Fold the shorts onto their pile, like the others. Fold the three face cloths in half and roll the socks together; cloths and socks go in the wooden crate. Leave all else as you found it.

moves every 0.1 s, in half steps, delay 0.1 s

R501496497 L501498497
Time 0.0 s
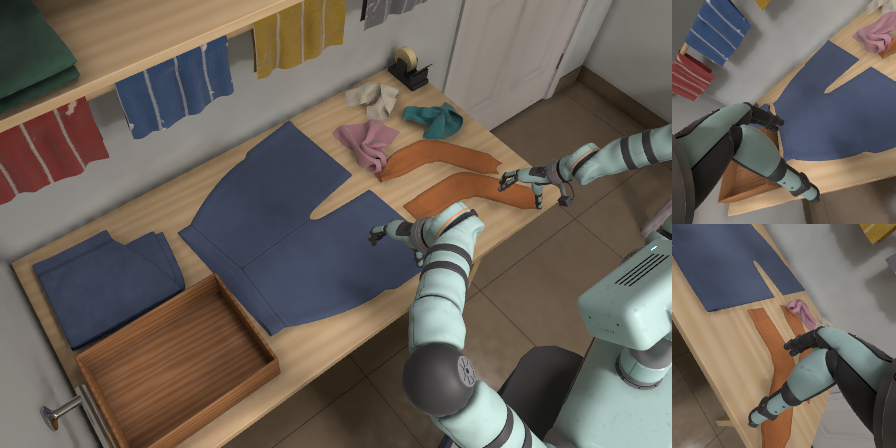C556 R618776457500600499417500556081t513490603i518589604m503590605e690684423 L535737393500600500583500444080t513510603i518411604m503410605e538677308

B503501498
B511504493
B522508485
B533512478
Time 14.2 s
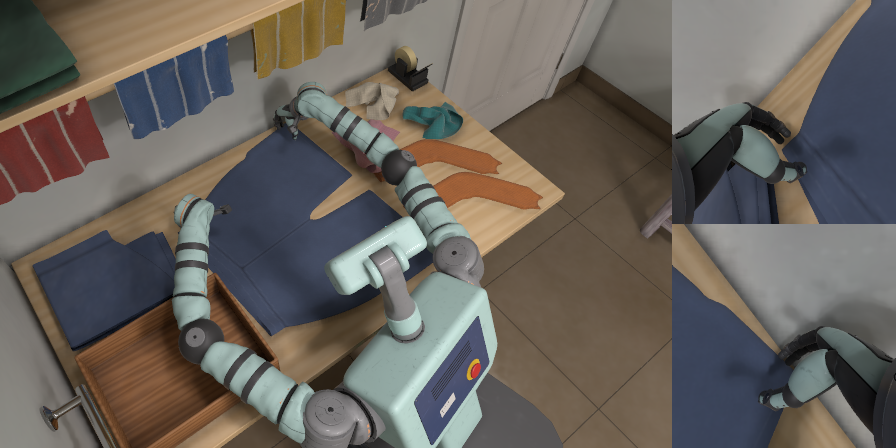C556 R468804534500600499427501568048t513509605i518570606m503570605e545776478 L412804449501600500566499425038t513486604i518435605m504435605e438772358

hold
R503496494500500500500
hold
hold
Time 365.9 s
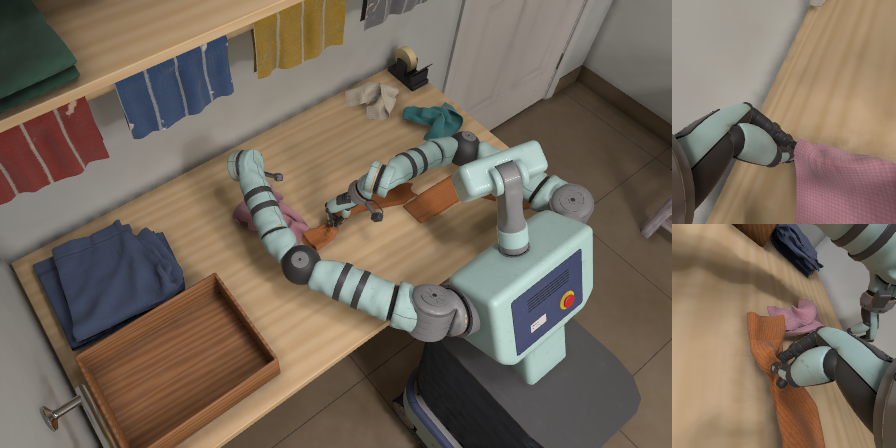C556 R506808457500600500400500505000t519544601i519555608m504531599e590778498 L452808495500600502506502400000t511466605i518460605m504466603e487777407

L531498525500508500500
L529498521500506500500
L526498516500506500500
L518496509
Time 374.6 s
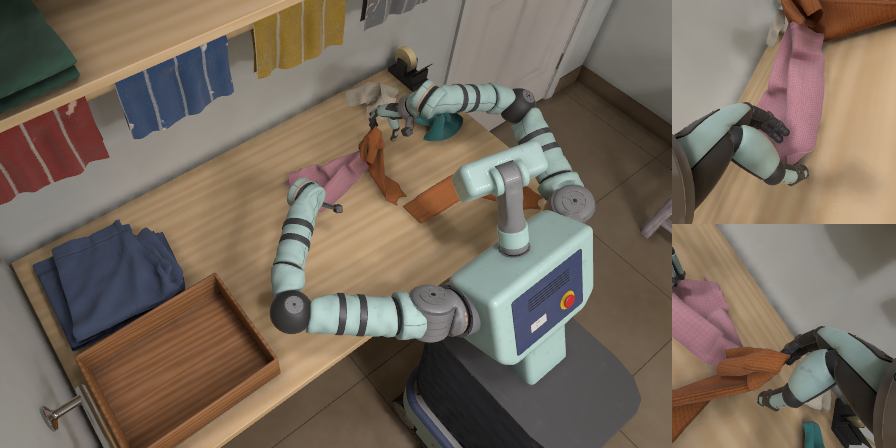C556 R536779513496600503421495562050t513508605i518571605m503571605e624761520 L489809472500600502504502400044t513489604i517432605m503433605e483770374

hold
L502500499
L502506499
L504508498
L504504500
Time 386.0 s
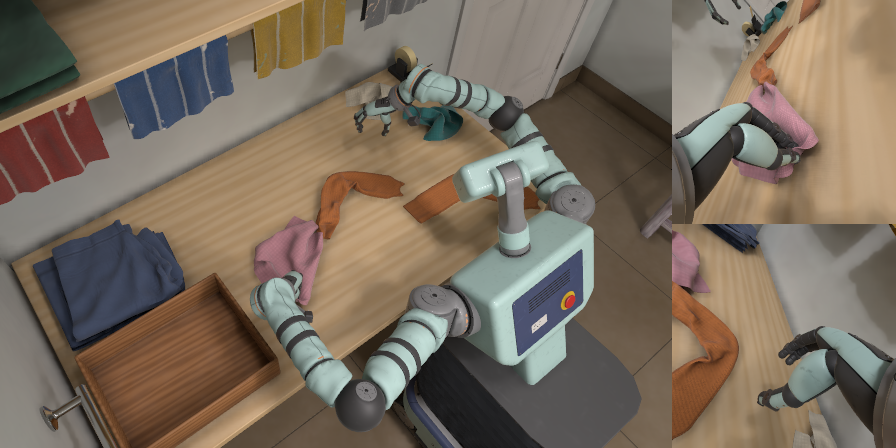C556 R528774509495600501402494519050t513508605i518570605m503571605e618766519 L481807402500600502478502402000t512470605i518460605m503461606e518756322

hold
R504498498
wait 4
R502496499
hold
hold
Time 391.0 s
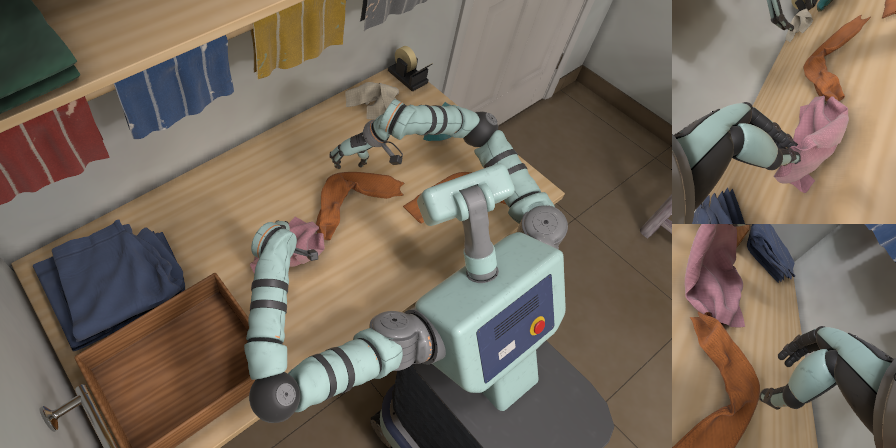C556 R514775479497598517400498495043t512512604i518568605m503567605e598764502 L474779422500600501512501401000t512470605i518460605m503461606e478755327

R515500472509488500500 L490440546501472502500e451524596
R516498469509488500500 L490440546501472502500
R516498467509488500500 L491440543501472502500
R515500468509488500500 L492442540501470502500
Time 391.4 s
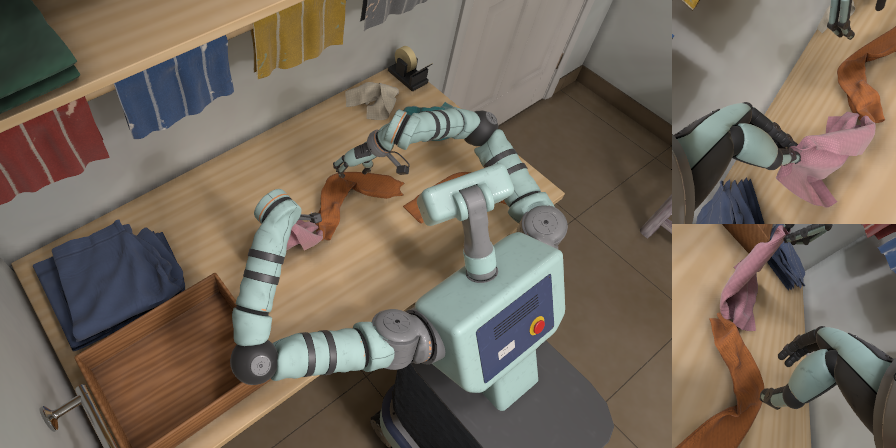C556 R516776473496597524401499487043t512511604i518568605m503567605e598763502 L472767432500600502533502406000t513470605i518460605m503461606e467760347

R512500467510486502500 L491446539499468503500
R511500465508486503500 L490450537498468501500
R511500465507488501500 L492452536500468500500
R510500468507490501500 L492456531501472502500
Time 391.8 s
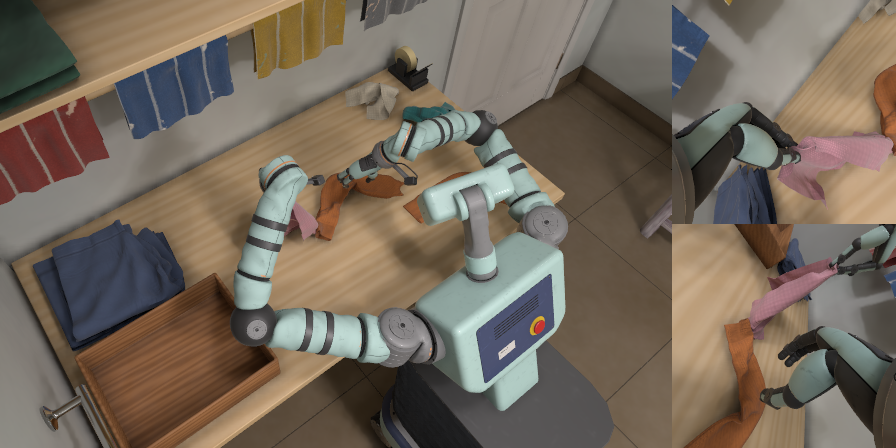C556 R518776466492595530403500476043t512511604i518568605m503567605e597762501 L469755441500600501554501416000t513470605i518460605m503461606e466755363

R509500470506490503500 L492460529501474502500
R508500471505490502500 L495464525501476502500
R506498477504492500500 L495470521501480502500
R503498485503496501500 L498480510
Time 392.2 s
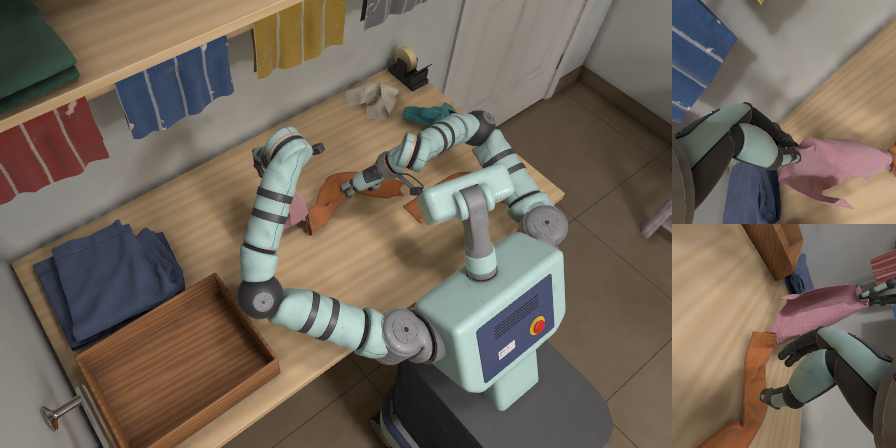C556 R520777459489593534405500469043t512511604i518568605m503567605e595761500 L467746448499600501570501429000t513470605i518459605m503461606e470747374

hold
L502496499
hold
hold
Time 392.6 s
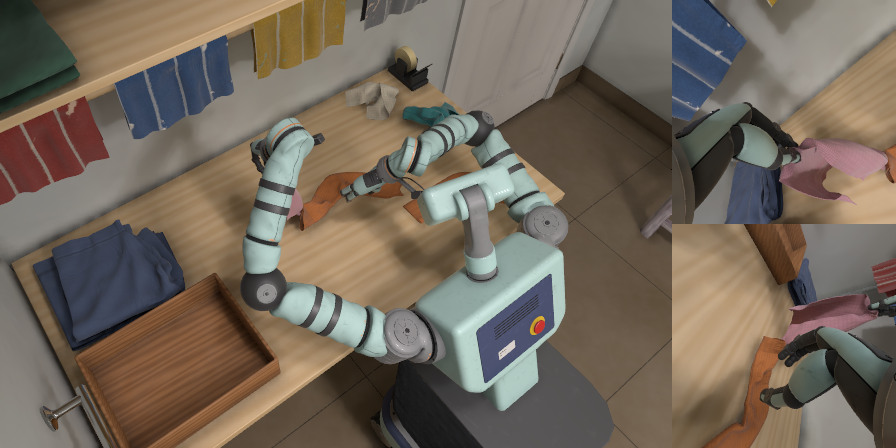C556 R520777458488593535406500467043t512511604i518568605m503567605e594761500 L466744450499600501573502432000t513470605i518459605m503461606e471746376

hold
hold
hold
hold
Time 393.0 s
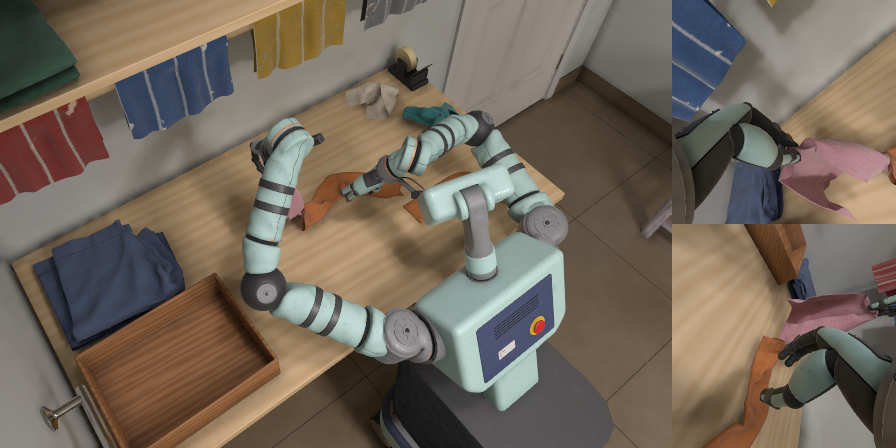C556 R520777458488593535406500467043t512511604i518568605m503567605e595761500 L466744450499600501573502432000t513470605i518459605m503461606e471746376

hold
hold
hold
hold
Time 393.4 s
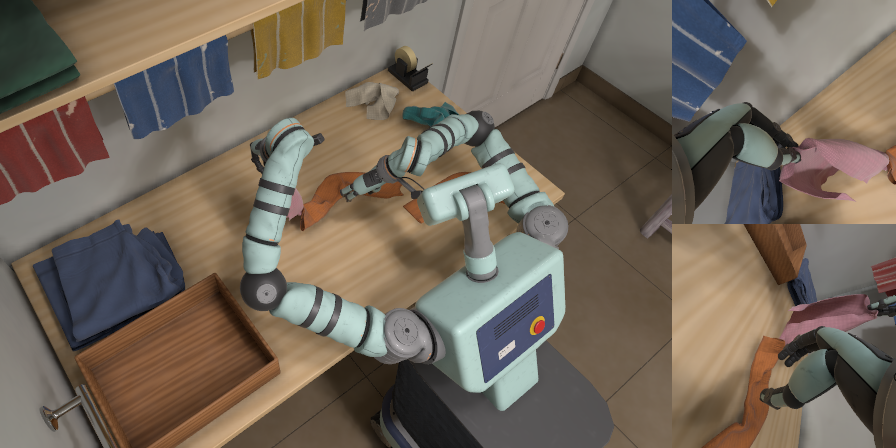C556 R520777458488593535406500467043t512511604i518568605m503567605e595761500 L466744450499600501573502432000t513470605i518459605m503461606e471746376

hold
hold
hold
hold
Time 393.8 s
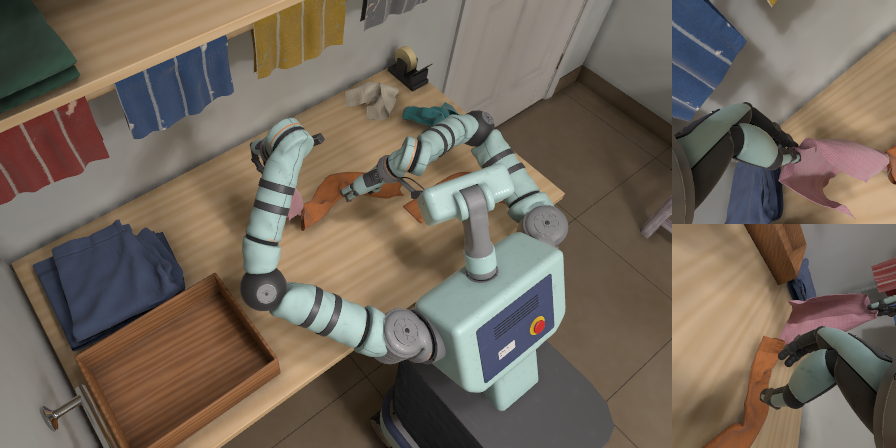C556 R520777458488593535406500467043t512511604i518568605m503567605e595761500 L466744450499600501573502432000t513470605i518459605m503461606e471746376

hold
hold
hold
hold
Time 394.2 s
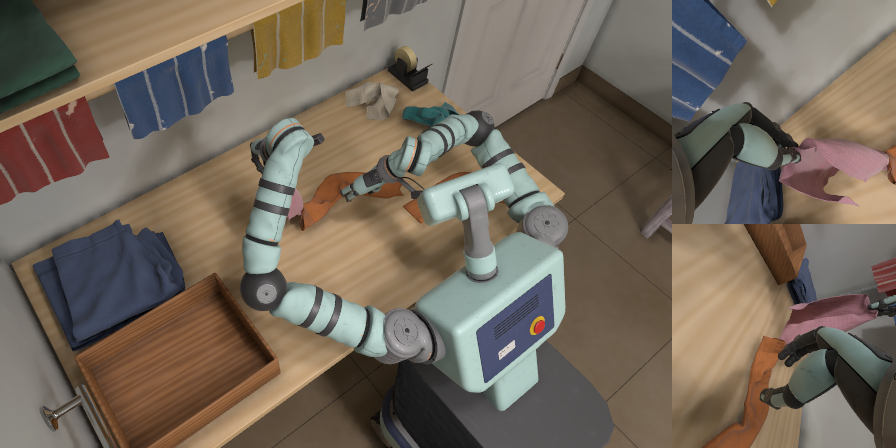C556 R520777458488593535406500467043t512511604i518568605m503567605e595761500 L466744450499600501573502432000t513470605i518459605m503461606e471746376

hold
hold
hold
hold
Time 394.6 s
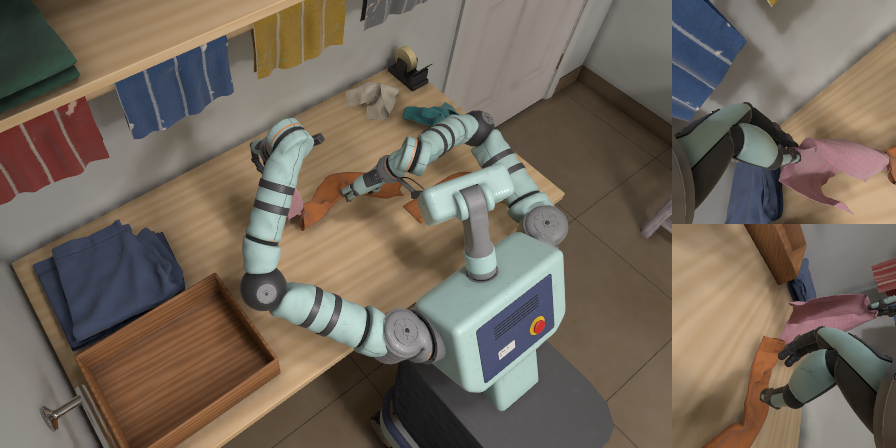C556 R520777458488593535406500467043t512511604i518568605m503567605e595761500 L466744450499600501573502432000t513470605i518459605m503461606e471746376

hold
hold
hold
hold
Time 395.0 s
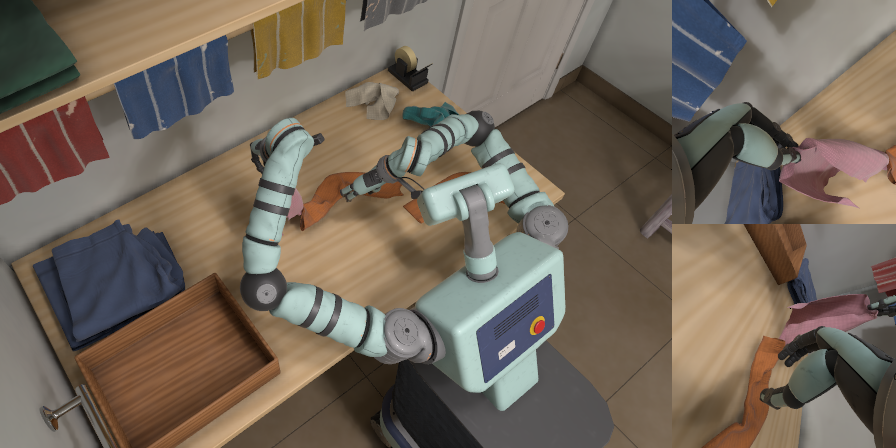C556 R520777458488593535406500467043t512511604i518568605m503567605e595761500 L466744450499600501573502432000t513470605i518459605m503461606e471746376

hold
hold
hold
hold
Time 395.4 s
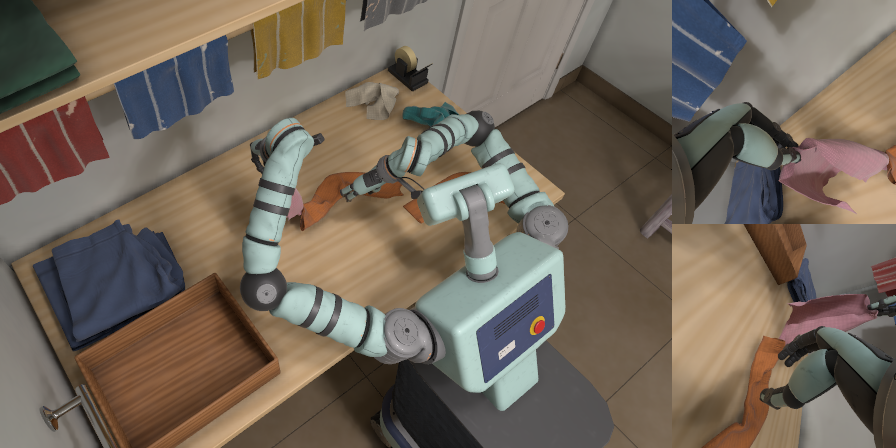C556 R520777458488593535406500467043t512511604i518568605m503567605e595761500 L466744450499600501573502432000t513470605i518459605m503461606e471746376

hold
hold
hold
hold
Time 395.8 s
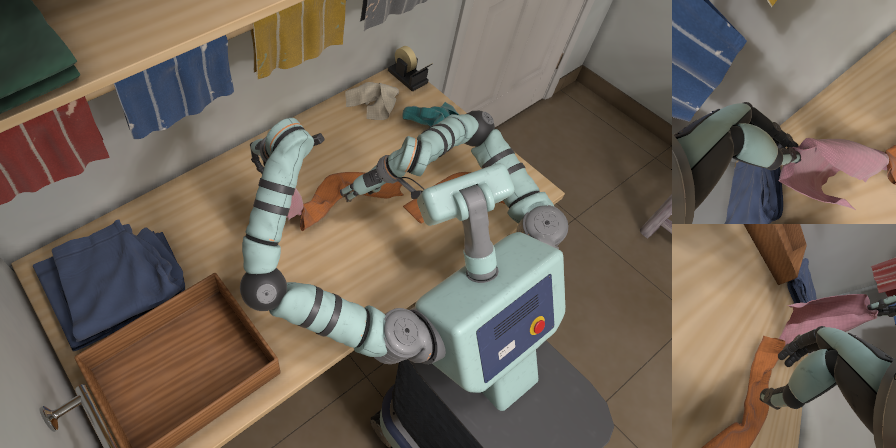C556 R520777458488593535406500467043t512511604i518568605m503567605e595761500 L466744450499600501573502432000t513470605i518459605m503461606e471746376

hold
hold
hold
hold
R504496500 L517480480
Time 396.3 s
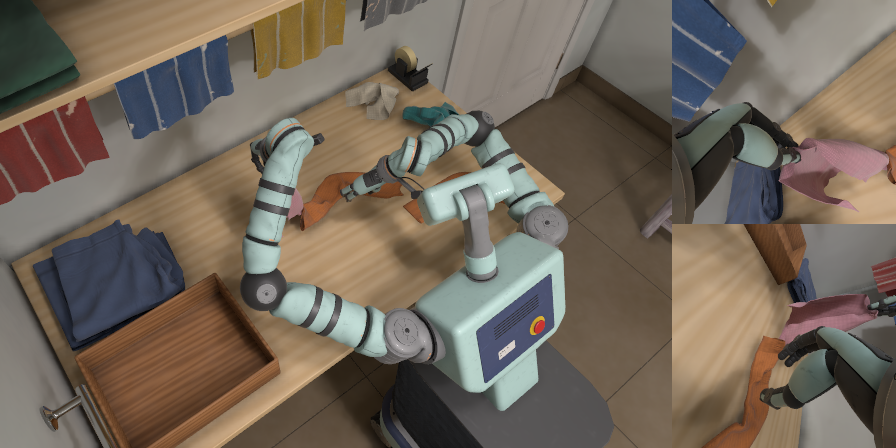C556 R520777458488593535406500467043t512511604i518568605m503567605e595761500 L466744450499600501573502432000t513470605i518459605m503461606e471746376

R504496500498502501500 L530464462
R506494499497502499500 L532458461500502500500
R507496501497502499500 L526462468
R505498502497502499500 L518472479500502500500
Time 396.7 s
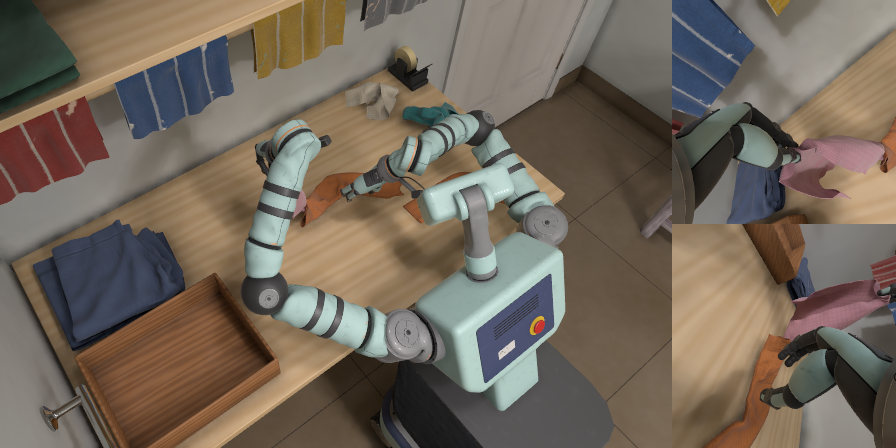C556 R520777458488593534405500468043t512511604i518568605m503567605e595761500 L470739444499600501573502431000t513470605i518459605m503461606e472742372

R505498504497504499500 L511482490500504500500
R505496504495506498500 L497492504500508500500
R506496503492508497500 L489500517500510500500
R506496503493508499500e499512503 L483514527500510500500
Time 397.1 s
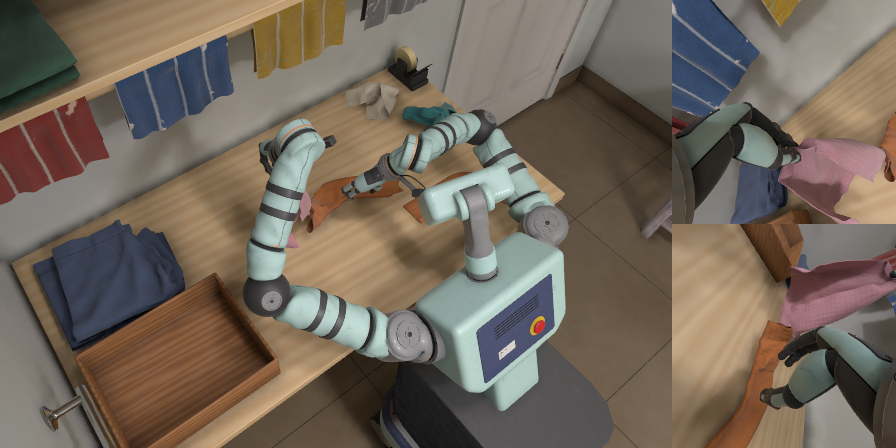C556 R521777458490594532404500471043t512511604i518568605m503567605e596761500 L472735442499600502570502429000t513470605i518459605m503461606e473740370

R505496502493506499500 L478524532500510500500
R503498501492506497500 L478532532500510500500
R503496501493506499500 L479538529500510500500
R504496500493506499500 L481544528501510502500e483548523
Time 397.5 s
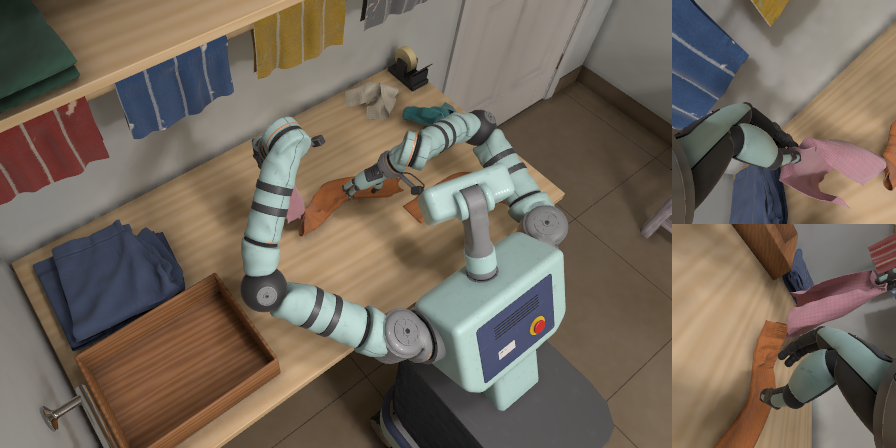C556 R521777459494596527403500476043t512511604i518568605m503567605e596761500 L467741448499600501564501423000t513470605i518459605m503461606e471746375

R504496500493506499500 L484548529501510502500e483548520
R503496501492506497500 L482554530500510500500e485546515
R503496501492506497500 L482554530500510500500e487542514
R503498501493506499500 L482554530500510500500e490544516
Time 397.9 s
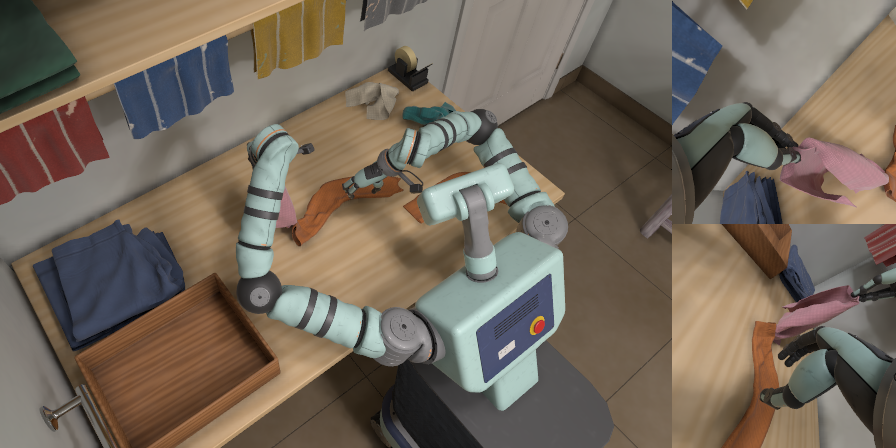C556 R522777459496598521402500481043t512511604i518568605m503567605e597761501 L462752455499600501558502419000t513470605i518459605m503461606e467755378

R504496503493506499500 L482550530501510502500e491542518
R504496500493506499500 L482548530503508501500e493540517
R504498500495504498500 L482552530503508501500e493544522
R503498501496504500500 L480550531501510502500
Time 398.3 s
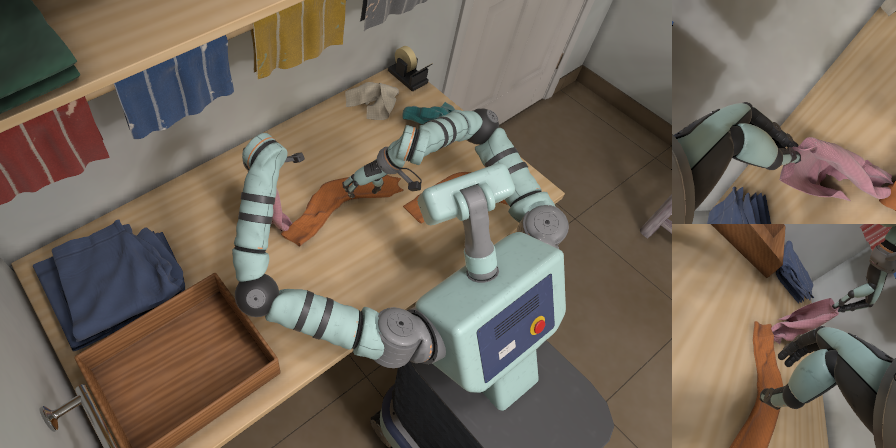C556 R522777459498599516401500486043t512511604i518568605m503567605e598761501 L457765462499600502552502414000t513470605i518459605m503461606e465763381

R503498501496506500500 L482550530500510500500
R504496500496506500500 L484548529500508500500
R504496500496504500500 L484546526501508502500
R504496500496504500500 L484546526503508501500
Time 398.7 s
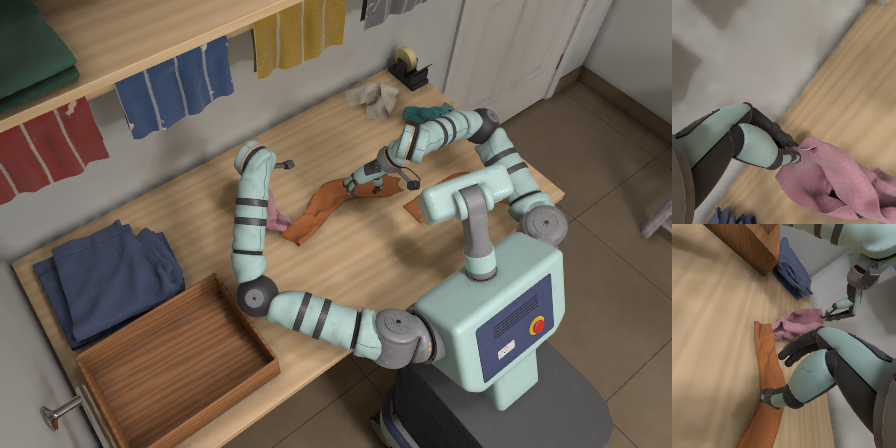C556 R522777460499599512401500490043t512511604i518568605m503567605e598761501 L452777469499600502546502411000t513470605i518459605m503461606e465771384

R503496501496506500500 L485546528503508501500
R503496501495506498500 L485544528501508502500
R504496500495504498500 L484540526501508502500
R504496500494504501500 L486538525503506501500
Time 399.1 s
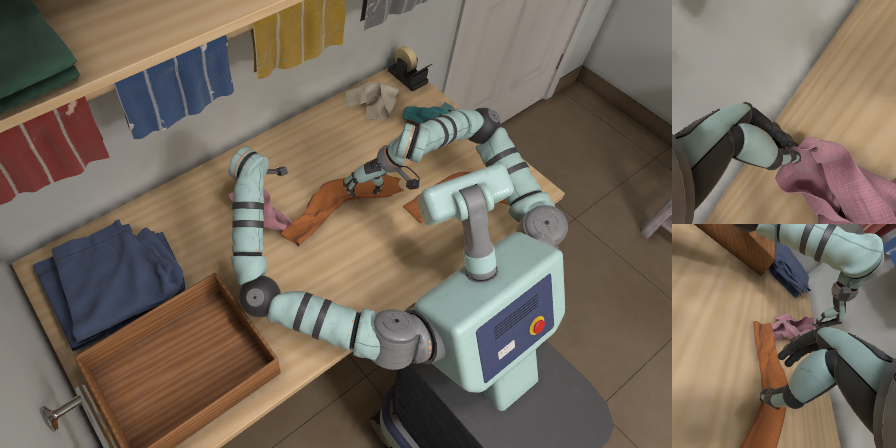C556 R522777460500600509400500493043t512511604i518568605m503567605e599760501 L448788476499600503540503408000t513470605i518459605m503461606e465778388

R503498501494506501500 L488536524503506501500
R504498503496506500500 L489534522501506502500
R504496500496504500500 L488532520501506502500
R504496500496504500500 L491530521503506501500
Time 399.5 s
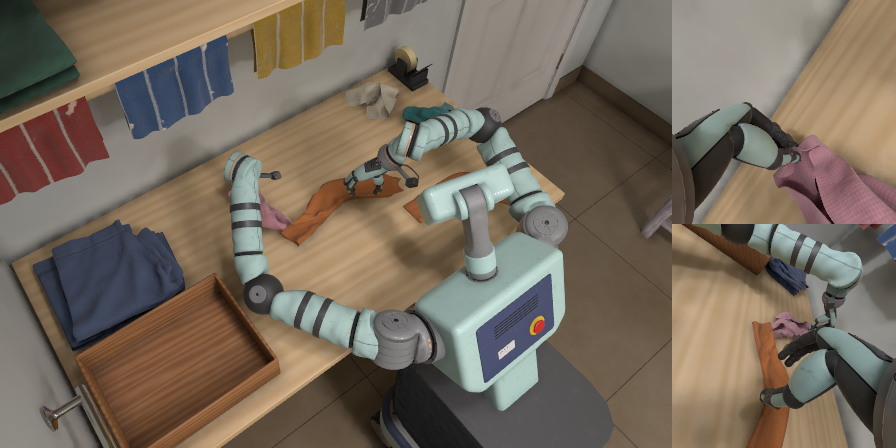C556 R522777460500600504400500497043t512511604i518568605m503567605e599761502 L444797481499600504535504406000t513470605i518459605m503461606e466783392

R504498500496504500500 L492528520503506501500
R503498501496504500500 L493524517501504502500
L494520514501504502500
R504496498498502501500 L497510506
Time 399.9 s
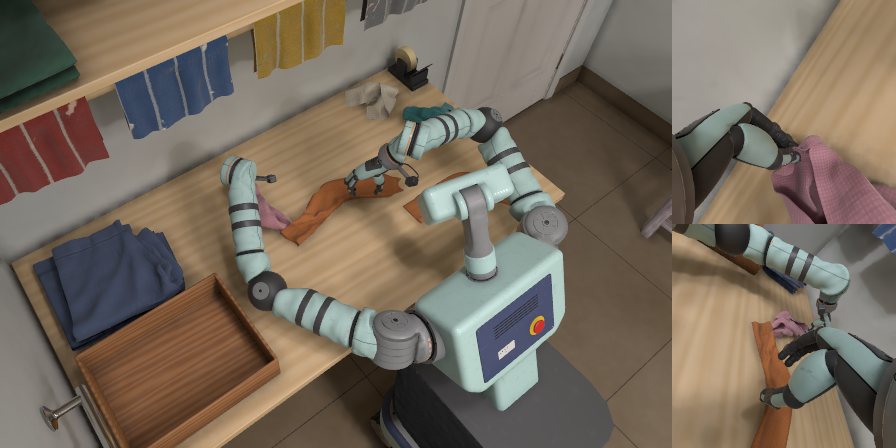C556 R523777460500600501400500501043t512511604i518568605m503567605e600761502 L442804486499600505531505405000t513470605i518459605m503461606e468787395

R504496498
hold
hold
hold
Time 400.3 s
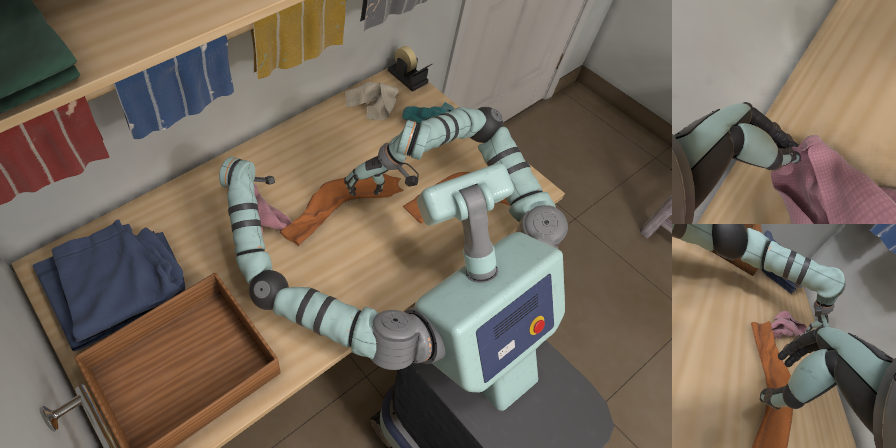C556 R523777460500600500400500501043t512511604i518568605m503567605e600761502 L441806487498600505530505405000t513470605i518459605m503461606e468787396

R502498499503498501500 L507480496
R501498497504496500500 L511464494500498500500
R500496496506496499500 L513454491497496499500
R500496496507494501500 L514450488
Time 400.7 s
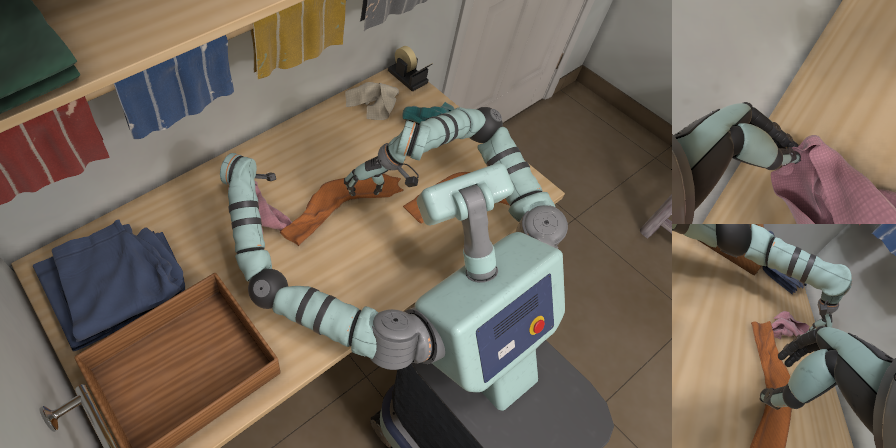C556 R523777460500600502400500500043t512511604i518568605m503567605e600761502 L442801487499600505531505405000t513470605i518459605m503461606e468786396

R500498496507494501500 L519444488
R498498496509494500500 L520442487498496501500
R497496495512492501500 L523438484497492499500
R496496493513490502500 L526436480499490498500
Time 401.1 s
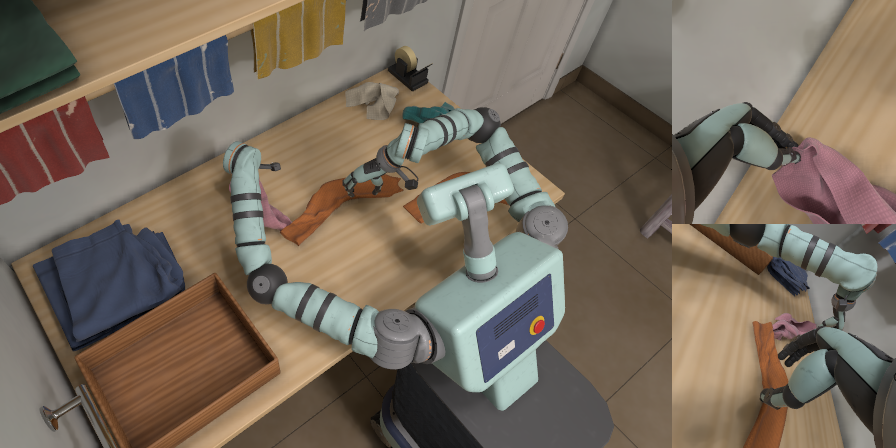C556 R522777459500600509400500495043t512511604i518568605m503567605e598760501 L446790484498600503534504406000t513470605i518459605m503461606e468780396

R496498493513490502500 L529436478500488500500
R497498490514488502500 L533436476498486501500
R494496489515488503500 L534434475497484499500
R493496490515488503500 L536434474499484498500
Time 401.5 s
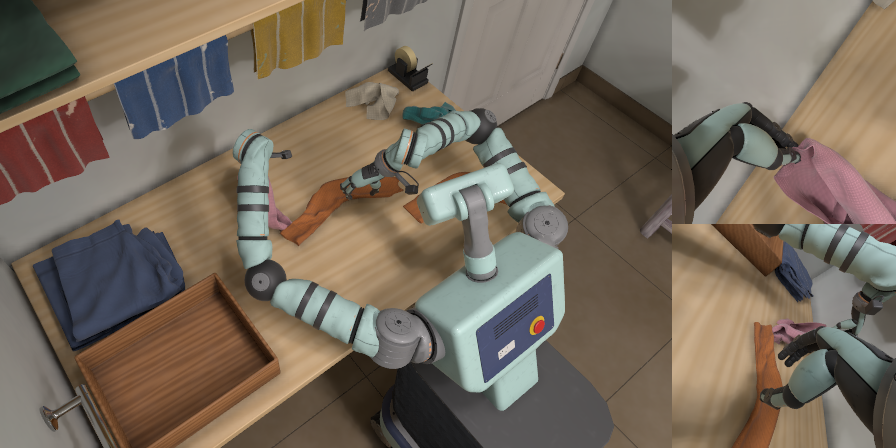C556 R520777458497598519401500486043t512511604i518568605m503567605e596760500 L452776479498600502543503410000t513470605i518459605m503461606e468772394

R494498489514488502500 L538436473499486498500
R494498488515490503500 L536438474499486498500
R492498489515488503500 L535438477497484499500
R492498489513486504500 L535438480498482501500
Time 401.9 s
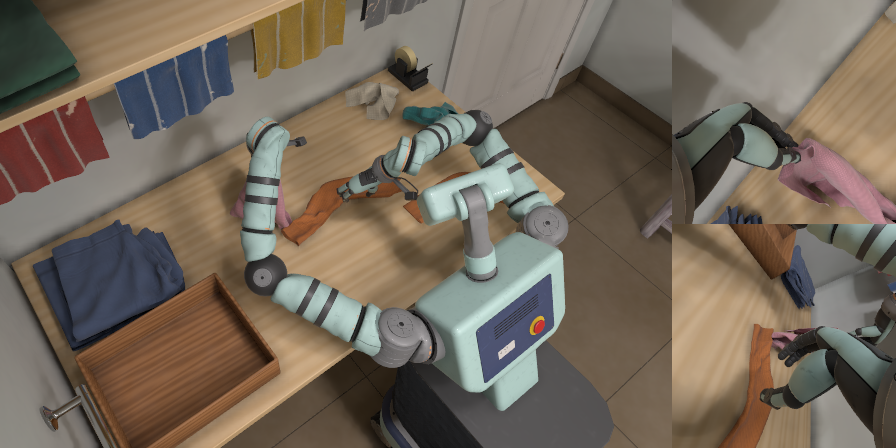C556 R518777456493595530403500477043t512511604i518568605m503567605e593759498 L459762473499600502553502415000t513470605i518459605m503461606e469763393

R494498488513486504500 L534442482500482500500
R493500486513486504500 L532446483500484500500
R493500486512488505500 L528450485500484500500
R494500488509490504500 L527454486500486500500
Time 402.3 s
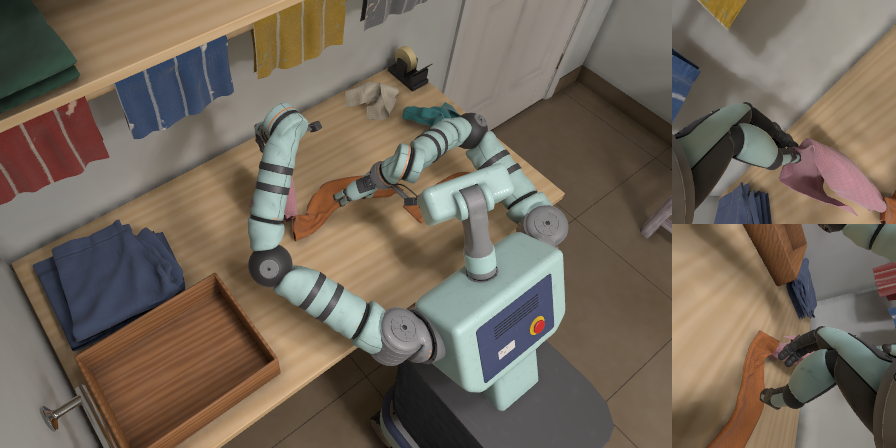C556 R515777454487591539406500467043t512511604i518568605m503567605e590760496 L466751470499600501564502423000t513470605i518459605m503461606e472753393

R494500488509490504500 L526458489500488500500
R494498489508492503500 L522464491500488500500
R499498494505496502500 L512478494
hold
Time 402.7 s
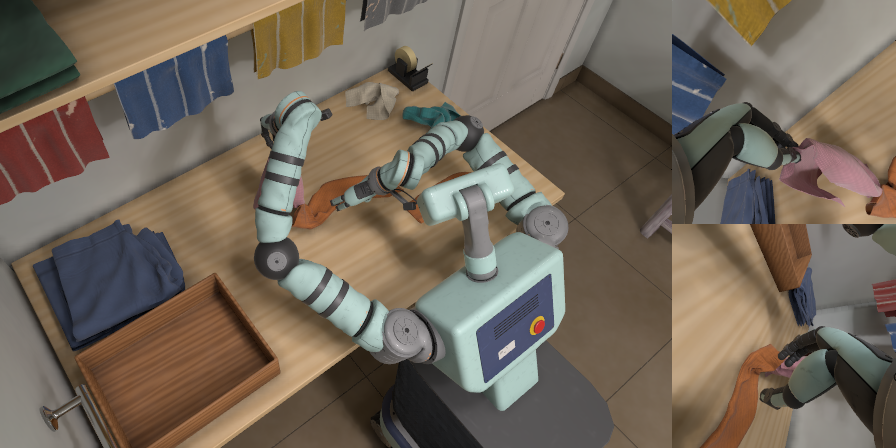C556 R513778452482588543408500461043t512511604i518568605m503567605e587761495 L470743467499600501571502430000t513470605i518459605m503461606e476745393

hold
hold
hold
L505496497
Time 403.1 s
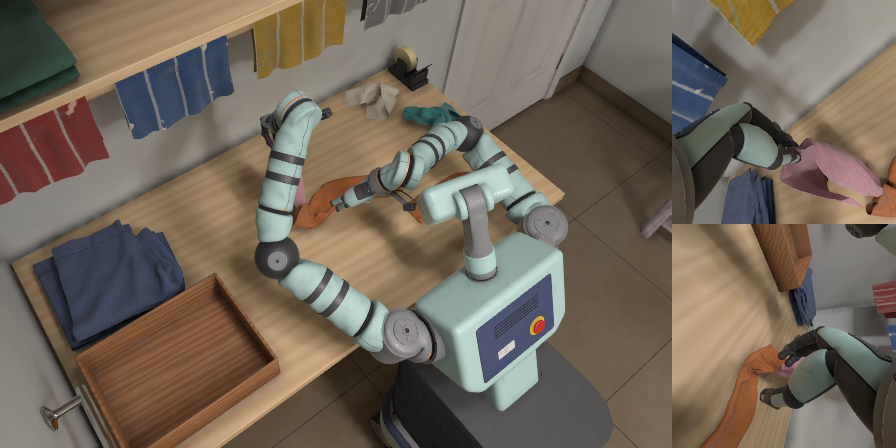C556 R513778452482588544408500461043t512511604i518568605m503567605e587761495 L470743467499600501571502430000t513470605i518459605m503461606e476745393

hold
hold
hold
hold
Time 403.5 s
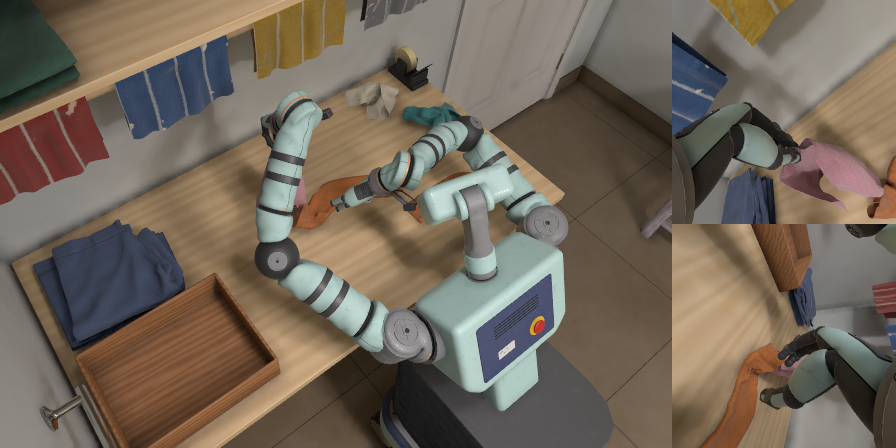C556 R513778452482588544408500461043t512511604i518568605m503567605e587761495 L470743467499600501571502430000t513470605i518459605m503461606e476745393

hold
hold
hold
hold
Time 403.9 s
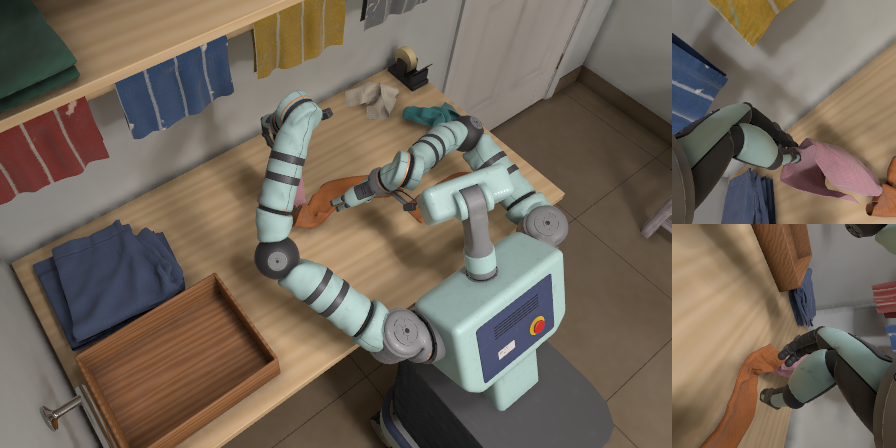C556 R513778452482588544408500461043t512511604i518568605m503567605e587761495 L470743467499600501571502430000t513470605i518459605m503461606e476745393

hold
hold
hold
hold
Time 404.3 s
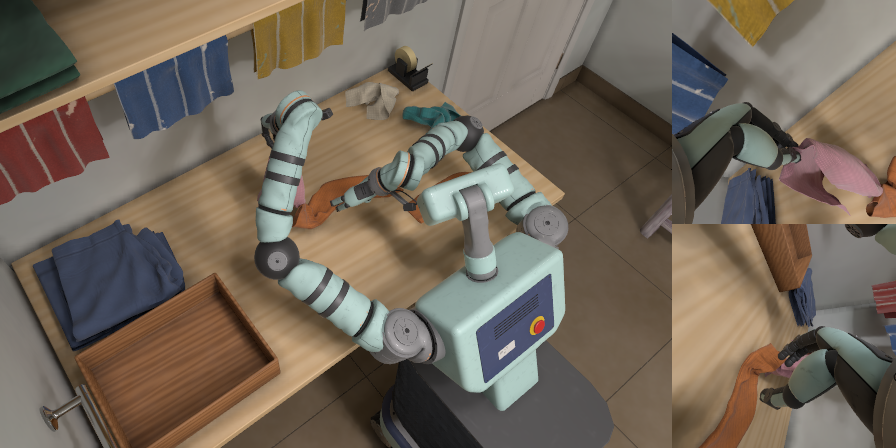C556 R513778452482588544408500461043t512511604i518568605m503567605e587761495 L470743467499600501571502430000t513470605i518459605m503461606e476745393

hold
hold
hold
hold
